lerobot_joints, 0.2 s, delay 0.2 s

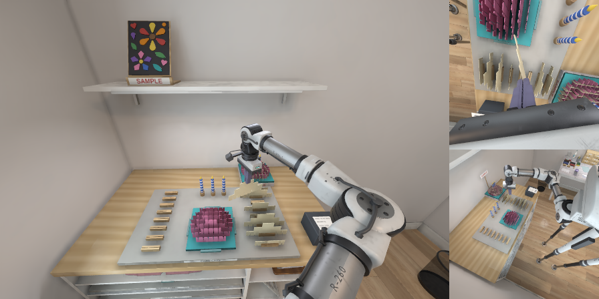R joints 60 101 -84 92 -79 96 -81, 766 -123 213, 0 -1 -100, 92 40 0, 0. Torso joints 676. Base. Camera 260 -3 654, 87 -3 -49, -4 -100 0
{"j1.pos": 59.9, "j2.pos": 101.4, "j3.pos": -83.6, "j4.pos": 91.6, "j5.pos": -78.9, "j6.pos": 96.0, "j7.pos": -80.6, "grip.pos": 0, "t1.pos": 676.1, "forward.pos": 0.0, "left.pos": 0.0, "turn_left.pos": 0.0}

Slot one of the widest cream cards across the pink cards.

{"j1.pos": 57.8, "j2.pos": 100.8, "j3.pos": -80.3, "j4.pos": 102.6, "j5.pos": -77.8, "j6.pos": 97.2, "j7.pos": -100.3, "grip.pos": 0, "t1.pos": 676.1, "forward.pos": 0.2, "left.pos": 0.2, "turn_left.pos": 0.0}
